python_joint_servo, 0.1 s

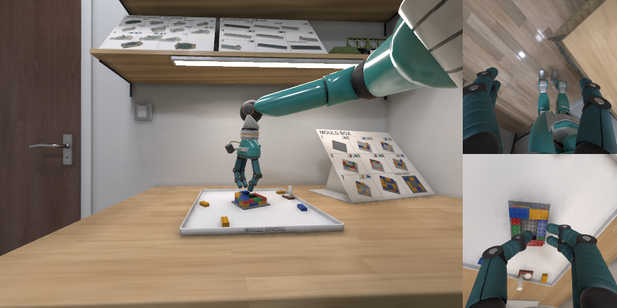R joints 89 105 -67 104 100 -76 34, 474 -460 61, 9 -1 -100, 97 -21 9, 21, tips 0 -20 146, 12 18 147, -12 18 147. L joints 138 69 -84 103 -63 95 -26, 470 156 219, 0 0 -100, 0 -100 0, 126, tips 0 75 145, 12 -74 147, -12 -74 147. Torso joints 384. Base. Head -46 0. Camera 158 -65 161, 70 -72 0, -72 -70 0
right.servo_j([1.557, 1.831, -1.173, 1.811, 1.741, -1.333, 0.602])
right.gripper.move(0.021)
right.move_thumb(0.000, -0.020, 0.146)
right.move_index(0.012, 0.018, 0.147)
right.move_middle(-0.012, 0.018, 0.147)
left.servo_j([2.404, 1.212, -1.475, 1.804, -1.105, 1.659, -0.451])
left.gripper.move(0.126)
left.move_thumb(0.000, 0.075, 0.145)
left.move_index(0.012, -0.074, 0.147)
left.move_middle(-0.012, -0.074, 0.147)
torso.move(0.384)
base.move(0.000, 0.000, 0.000)
head.move(-0.800, -0.001)

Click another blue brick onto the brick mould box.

right.servo_j([1.513, 1.920, -1.182, 1.918, 1.721, -1.175, 0.472])
right.gripper.move(0.010)
right.move_thumb(0.000, -0.011, 0.143)
right.move_index(0.012, 0.012, 0.145)
right.move_middle(-0.012, 0.011, 0.145)
left.servo_j([2.404, 1.212, -1.474, 1.805, -1.104, 1.659, -0.451])
base.move(0.000, 0.000, -0.001)
head.move(-0.798, -0.001)
